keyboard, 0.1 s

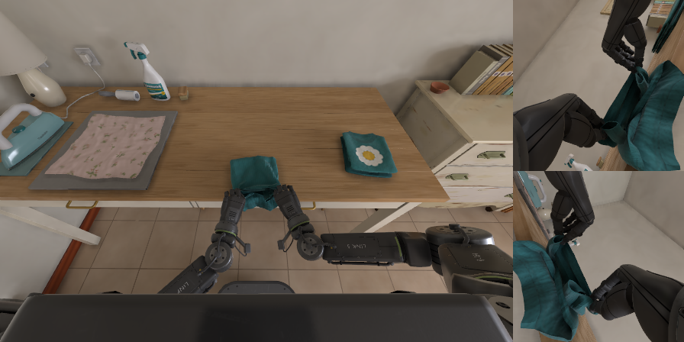R 73 549 307, -9 54 83, -48 -75 44, 0, tips 11 33 104, 19 42 106, 2 41 107, -11 38 102, -24 40 91. L -63 550 294, -9 54 83, -38 76 -53, 0, tips 12 -35 104, 18 -42 105, 4 -43 107, -10 -38 102, -24 -40 92. Base. Head 0 54. Camera 1404, 0 81 58, 100 0 0

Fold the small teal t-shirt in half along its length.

R> r7 w1 k1 L> r7 w1 k1
